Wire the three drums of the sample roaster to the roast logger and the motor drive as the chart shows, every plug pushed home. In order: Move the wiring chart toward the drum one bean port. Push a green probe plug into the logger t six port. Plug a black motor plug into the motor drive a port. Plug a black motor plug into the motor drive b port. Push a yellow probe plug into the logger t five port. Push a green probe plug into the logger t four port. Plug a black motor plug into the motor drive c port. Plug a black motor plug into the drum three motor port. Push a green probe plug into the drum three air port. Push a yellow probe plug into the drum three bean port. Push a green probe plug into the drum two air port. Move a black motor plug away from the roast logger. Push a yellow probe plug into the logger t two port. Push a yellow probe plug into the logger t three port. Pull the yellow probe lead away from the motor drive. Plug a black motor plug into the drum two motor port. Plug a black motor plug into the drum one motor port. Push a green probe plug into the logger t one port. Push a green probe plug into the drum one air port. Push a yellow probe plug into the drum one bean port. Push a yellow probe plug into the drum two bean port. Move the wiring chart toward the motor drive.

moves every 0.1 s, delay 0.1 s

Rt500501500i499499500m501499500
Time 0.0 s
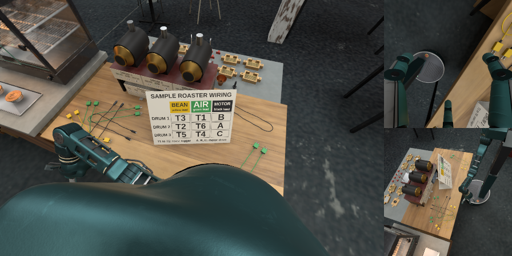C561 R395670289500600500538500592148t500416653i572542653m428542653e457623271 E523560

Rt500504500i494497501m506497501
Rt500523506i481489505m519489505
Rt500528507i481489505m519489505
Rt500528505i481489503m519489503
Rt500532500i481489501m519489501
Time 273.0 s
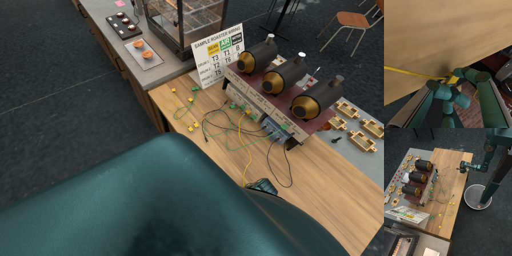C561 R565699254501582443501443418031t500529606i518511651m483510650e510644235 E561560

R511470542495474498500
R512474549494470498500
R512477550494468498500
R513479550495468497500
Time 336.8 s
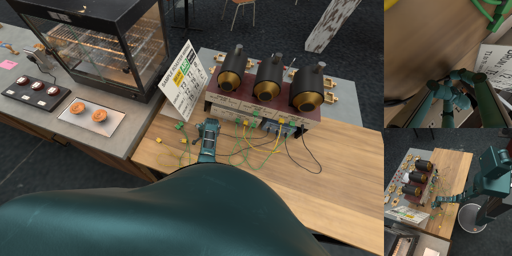C561 R517709368488569571488428568020t500529604i511507649m489507649e511636278 E519560

hold
hold
hold
Rt500500499i495497496m505497496
Ri508504499m492504499
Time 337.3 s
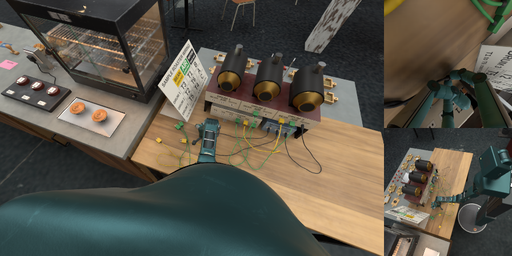C561 R518709368488570571488428568020t500529604i511507649m489507649e511636277 E519560

Rt500500501
Ri508504498m492504498
Rt500500502i509505500m491505500
Rt500500502i509505503m491505503
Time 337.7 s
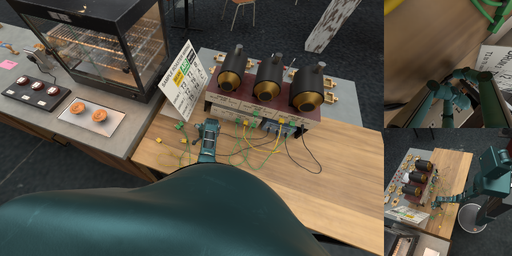C561 R518709368488570571488428568034t500529605i520511646m480512647e511636277 E519560

Ri506503504m495503504
Ri502501504m498501504
Ri500500503m500500503
hold
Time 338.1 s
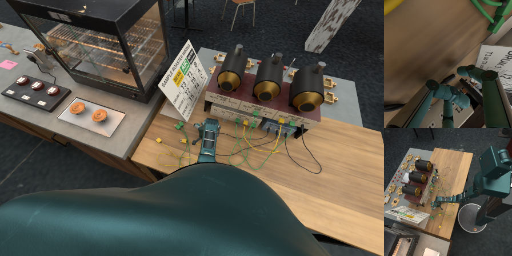C561 R518709368488570571488428568043t500529607i526515652m474515652e511636277 E519560

hold
hold
R500495500
R499489499500499500500
R496483496499493500500
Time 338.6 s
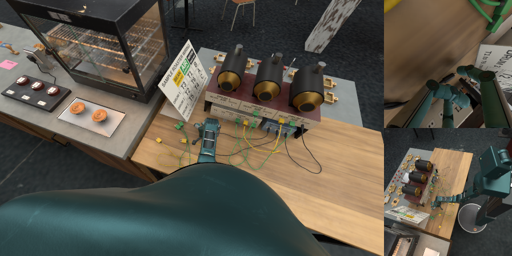C561 R517707368488570571487428568042t500529607i526515652m474515652e511636276 E519560

R492480491498486500500
R487480485498478500500
R483484481497472499500
R481489480497469498500
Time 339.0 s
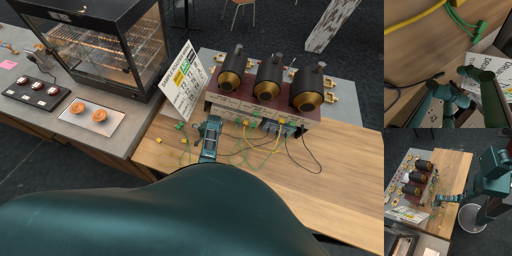C561 R511698361465572560463431563042t500529607i526515652m474515652e511638273 E519560

R480494480497468497500
R480498480496468497500
R480499481496468497500
R481499482497470497500
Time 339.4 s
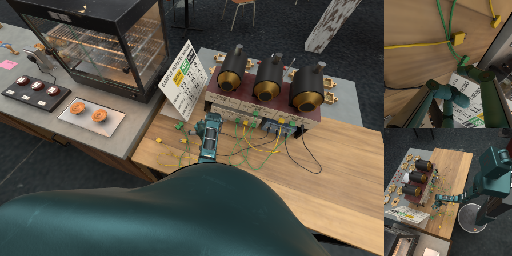C561 R503697353448576538439435545042t500529607i526515652m474515652e511638274 E519560

R483500484498474497500
R486500486499478497500
R488500489499482498500
R491500491499487499500
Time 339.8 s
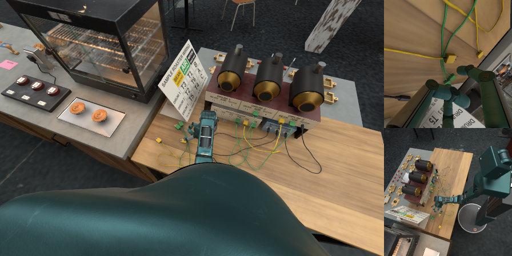C561 R496697346442579518424439524042t500529607i526515652m474515652e509637275 E519560

R494500494500490499500
R496500496500494499500
R498500499500497499500
hold
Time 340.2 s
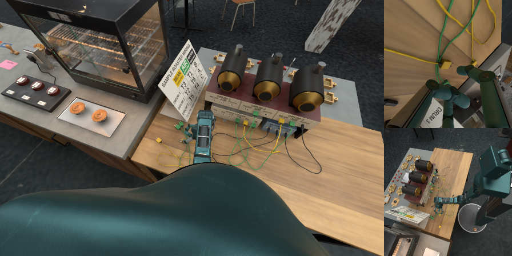C561 R494697344441580512421440516042t500529607i526515652m474515652e508637275 E519560

R500500500
hold
hold
hold
R497502500500499500500
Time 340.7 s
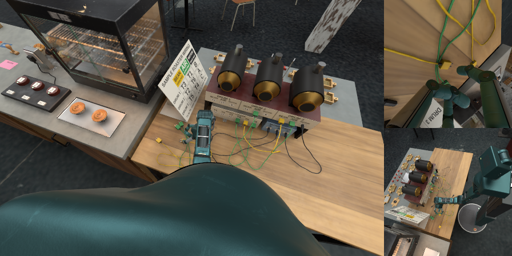C561 R494697344441580512421440516042t500529607i526515652m474515652e508637275 E519560

R494506500500498500500
R493510500500497500500
R493513500500497501500
R495515500
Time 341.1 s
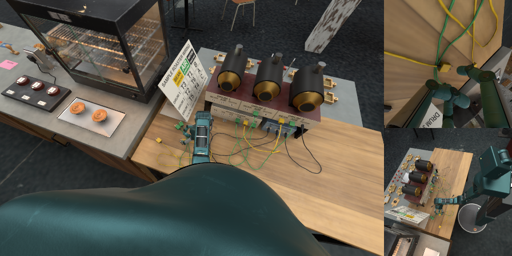C561 R492701344441580509421440513042t500529607i526515652m474515652e507637276 E519560

R498516500500499500500
R500516500
R501514500
R504509499
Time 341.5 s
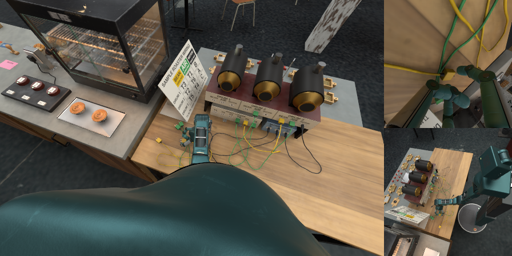C561 R491708344440580509421440512042t500529607i526515652m474515652e507636277 E519560

R507504499
R506501499
R503500499
R501500500
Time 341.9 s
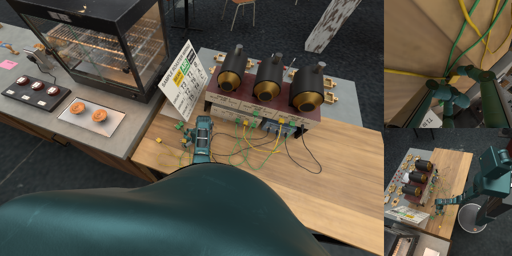C561 R493709344440580509421440512042t500529607i526515652m474515652e508636277 E519560

R501500500
hold
hold
hold
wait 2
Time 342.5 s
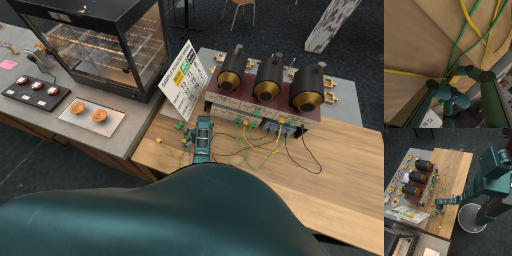C561 R494709344441580509421440512042t500529607i526515652m474515652e508636277 E519560

hold
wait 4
Ri492495502m508495502
Ri485491495m515491495
Ri483490492m517490492
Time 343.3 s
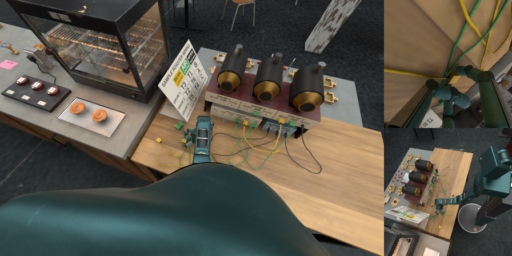C561 R494709344440580509421440512034t500529607i520511653m480512653e508636277 E519560

Ri483490492m517490492
Ri484491491m516491491
hold
Rm516491491
Ri484491491
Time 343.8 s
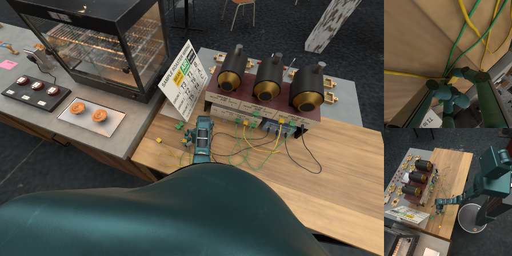C561 R494709344440580509421440512031t500529607i518510651m482510651e508636277 E519560

hold
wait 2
R500495500
R501490500500501500500
R504483502500505500500
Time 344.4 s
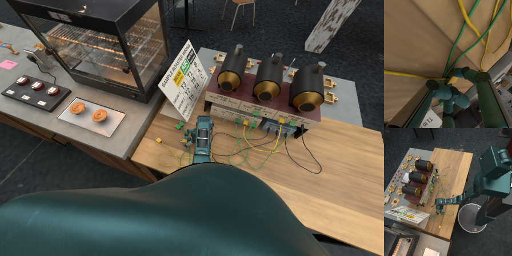C561 R494707344441580509421440513031t500529607i518510651m482510651e508637276 E519560

R510478503500511500500
R517477506500519501500
R522480508500525501500
R524486509500528501500
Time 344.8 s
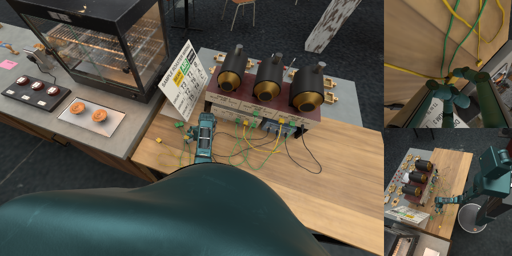C561 R499699346443580521425439528030t500529607i518510651m482510651e510638273 E519560

R525491509500529501500
R526495509500530500500
R526497510500530500500
R525498510500530500500
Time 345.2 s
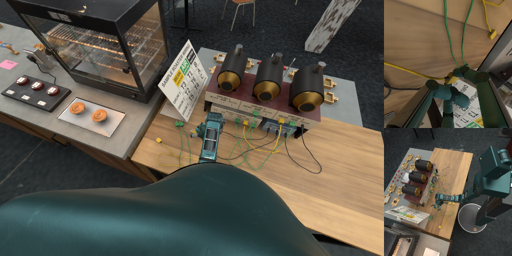C561 R511695351459579545447439559031t500529607i518510651m482510651e511639271 E519560

R525499511501530500500
R526499511500530500500
R525500511500530500500
R525500512500530500500
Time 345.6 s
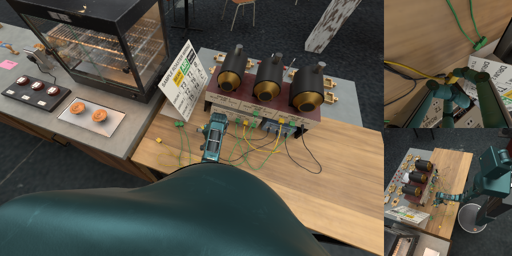C561 R521695356479579558474439575030t500529607i518510651m482510651e513638272 E519560

R525501512500531500500
R526502513500530500500
R525504514500529500500
R522507515499524500500
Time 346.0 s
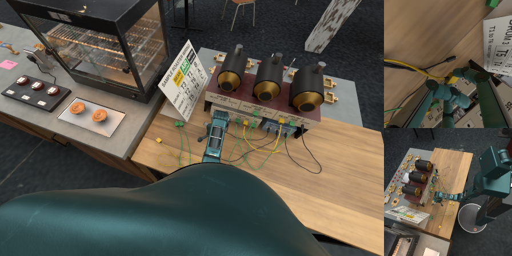C561 R534696362509579561512439578031t500529607i518510651m482510651e514636277 E519560

R518508515499519500500
R513508513500512500500
R509507510500506500500
R505504508500502500500
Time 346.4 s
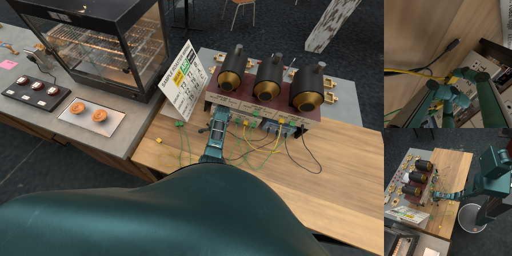C561 R540699367520580557527439575031t500529607i518510651m482510651e517632284 E519560

R503501507
R502500505
R501500503
hold
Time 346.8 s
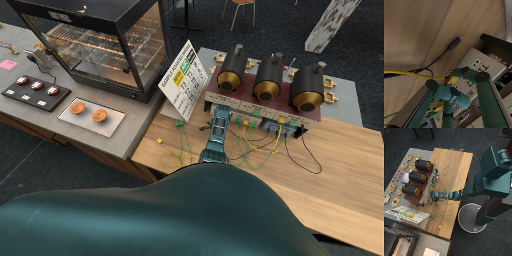C561 R542700369520580557527439575030t500529607i518510651m482510651e518630287 E519560

hold
hold
hold
hold
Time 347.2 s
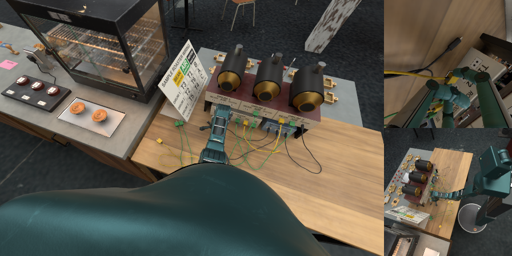C561 R542700369520580557527439575031t500529607i518510651m482510651e518630287 E519560

hold
hold
R501501505501502500500
R503501510502503500500
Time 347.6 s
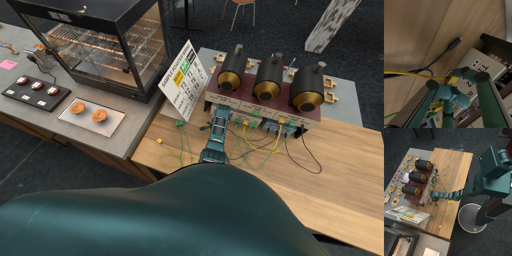C561 R542700371522579558529439574030t500529607i518510651m482510651e518629288 E519560

R504501513
R504500511
R503500508
R502500505
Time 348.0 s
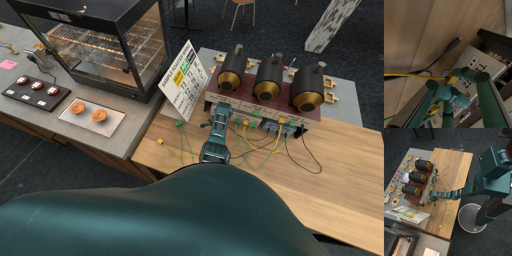C561 R543700375522579558529438573031t500529607i518510651m482510651e519625293 E519560

R502500504
R502499504
R501499504
R501499504
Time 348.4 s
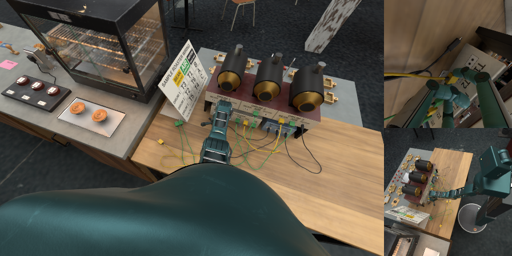C561 R544700376522579558529438573030t500529607i518510651m482510651e520623295 E519560

R502499505
R503499506
R503499507
R503499508
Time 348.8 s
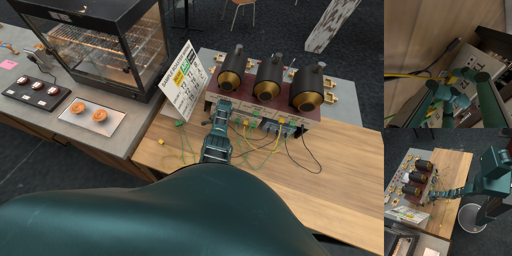C560 R544700378522579558529438573030t500529607i517510651m482510651e521621298 E519560

R503499509
R503499509
R504498510
R504498511
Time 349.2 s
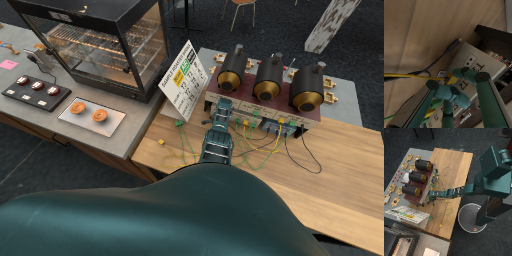C560 R545700379522579557529439573030t500529607i517510650m482511651e522618302 E519560

R505498512
R505498513
hold
hold
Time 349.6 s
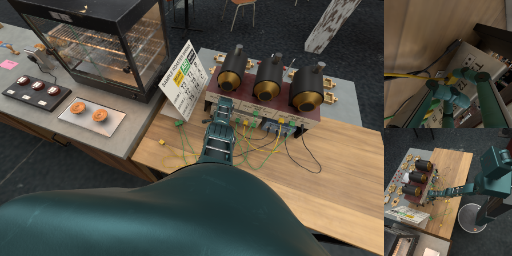C560 R546700381522579557529439574030t500529607i517510650m482511650e523615305 E519560

R502498504
R500498500
R500499500
hold
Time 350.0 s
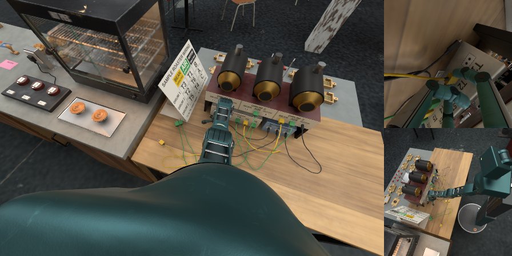C561 R545700379522579558529438573030t500529607i517510650m481511651e521619300 E519560

hold
hold
R501499501i503502499m498501499
Ri508504498m491505499
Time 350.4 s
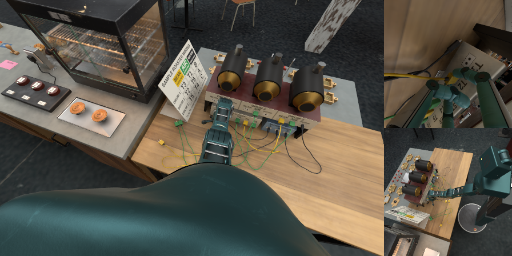C561 R545700379522579558529438573031t500529607i518510650m481511651e521619300 E519560

Rm492504498
Ri508505498m491505499
Ri505503502m497502501
Ri502501503m500500503
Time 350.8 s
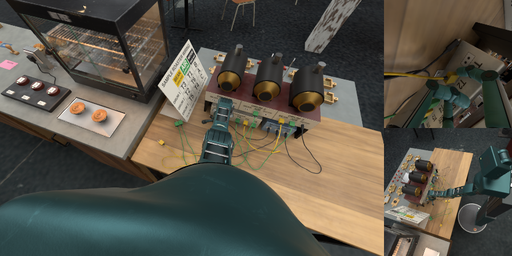C561 R545700380522578558529438573046t500529607i527516649m472516650e521619300 E519560

Ri499499503m502499503
Ri498499502m503499502
hold
hold
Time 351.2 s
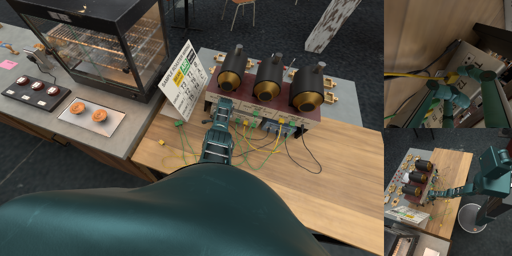C561 R545700379522579558529438573043t500529607i526515652m474515653e521619300 E519560

hold
R499498499
R499496499
R497493499
R495491500
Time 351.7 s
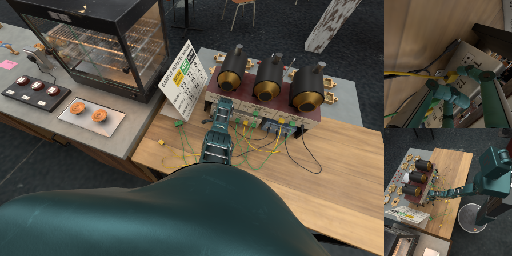C561 R545698379522579558529438573042t500529607i526515652m475515653e521620298 E519560

R487491501
R479491503499501499500
R471494504
R466498505498500500500
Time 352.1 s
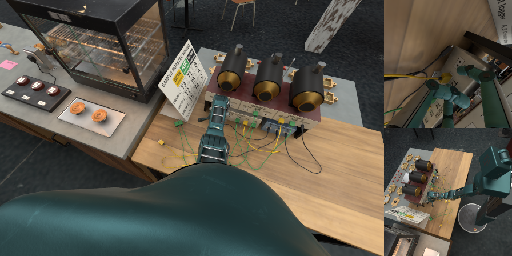C561 R536695380523579557529438573042t500529607i526515652m475515653e516622297 E519560

R469503505498500501500
R476504507498501501500
R485504506
R492502504
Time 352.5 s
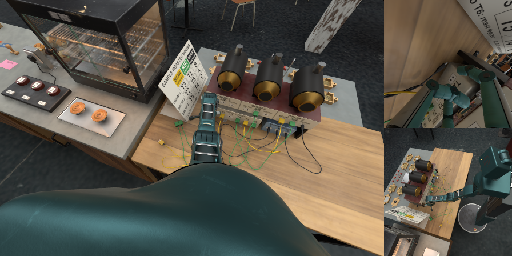C561 R526696382523580555530441575042t500529607i526515652m475515653e512619301 E519560

R497501502
R499500501
hold
hold
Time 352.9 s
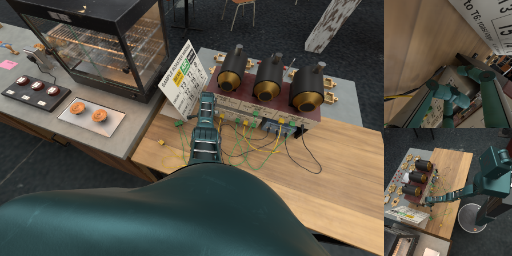C561 R525696383523581555530441575042t500529607i526515652m475515653e511618302 E519560

hold
Ri514508501m487508501
R500500500
Ri514508501m487508500
Ri512507499m487507499
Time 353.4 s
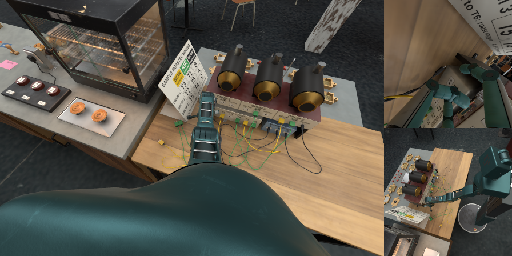C561 R525696383523581555530441575061t500529607i538522653m463522654e511618302 E519560

hold
hold
hold
hold
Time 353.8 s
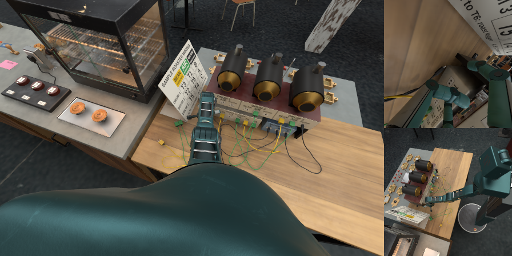C561 R525696383523581555530441575074t500529607i546527652m454527653e511618302 E519560

hold
R500502500
R500509500e501507501
R500517500e501515502
R500524500e501518503
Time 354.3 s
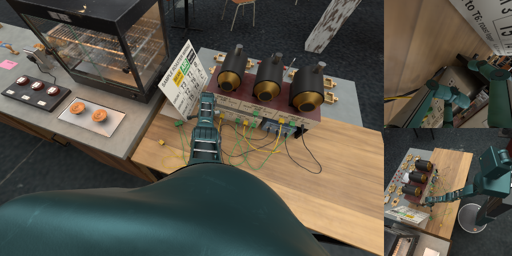C561 R525697383523581555530441575075t500529607i547527652m454527653e511618303 E519560

R500524501e501516504
R500521501e501518502
R500513500e500524496
Re500517496
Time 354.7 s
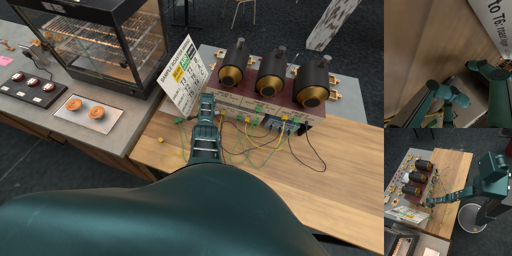C561 R525698383523581555530441575075t500529607i547527652m454527653e511618303 E519560

hold
hold
hold
hold
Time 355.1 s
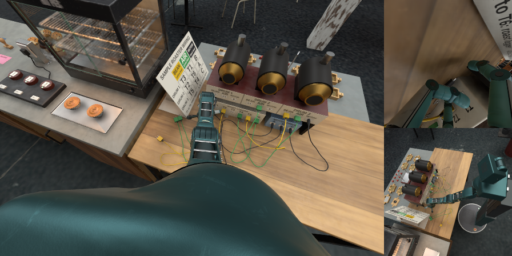C561 R525697383523581555530441575075t500529607i547527652m454527653e511618303 E519560

R501502501
R501504501
R500506498500498501500
R497506493500496501500
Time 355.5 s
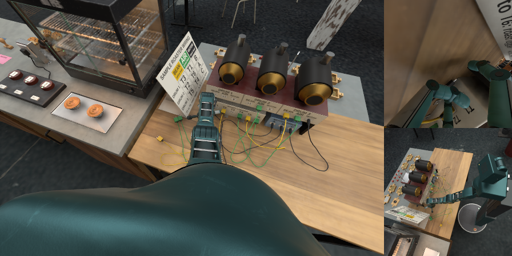C561 R525698383522581555530441575075t500529607i547527652m454527653e511617303 E519560

R493504488500495500500
R490501485500494500500
R488500482500493500500
R488500482500493500500
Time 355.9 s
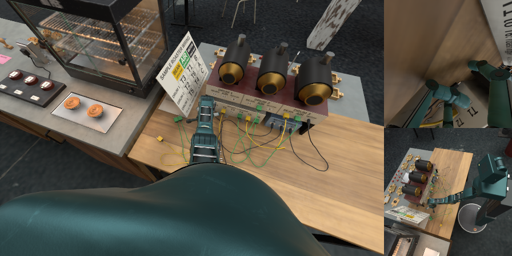C561 R521699377517581557524441577075t500529607i547527652m453527653e510625295 E519560

R488501483500493500500
R488501484500493500500
R487500484500493500500
R487500484500494500500
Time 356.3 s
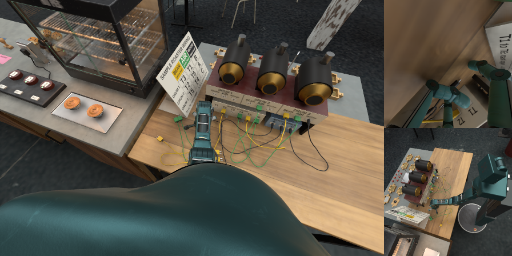C561 R517699371512581558516441579075t500529607i547527652m453527653e508632286 E519560

R488500484500494500500
R488501484500493500500
R488501484500492500500
R489500485500492500500
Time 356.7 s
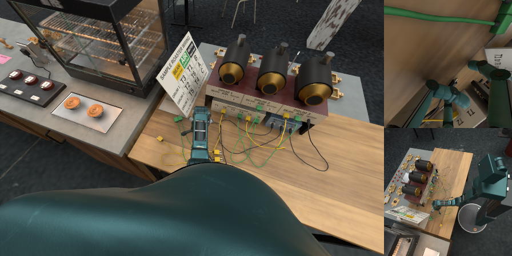C561 R511699364506581559508441580075t500529607i547527652m453527653e506636278 E519560

R491500486500493500500
R492500488500494500500
R493500491500495500500
R495500494500497500500
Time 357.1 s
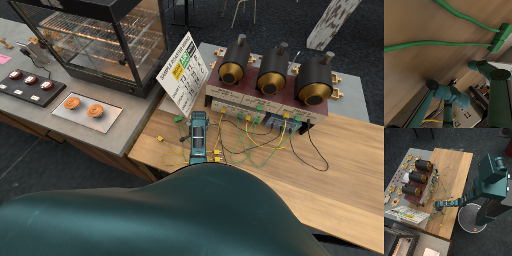C561 R507699359500581559500441581075t500529607i547527652m453527653e506638273 E519560

R497501495500498500500
R498500497500498500500
hold
hold
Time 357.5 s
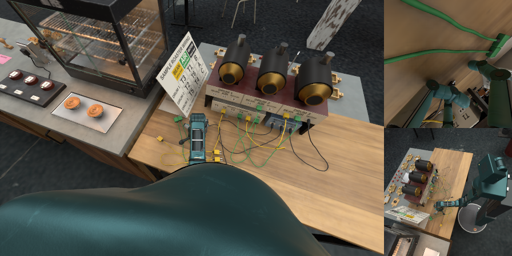C561 R506699357498581559497441581075t500529607i547527652m453527653e505639271 E519560

hold
R500498500
R500491500e500492500
R500483500e500483500
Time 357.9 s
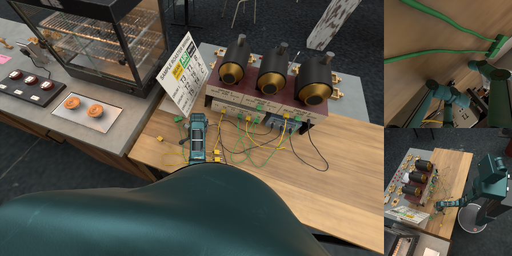C561 R506698357498581559498441581075t500529607i547527652m453527653e505639271 E519560

R500477500e500478500
R500476500e500478500
R500479500e500478500
R500487500e500483500
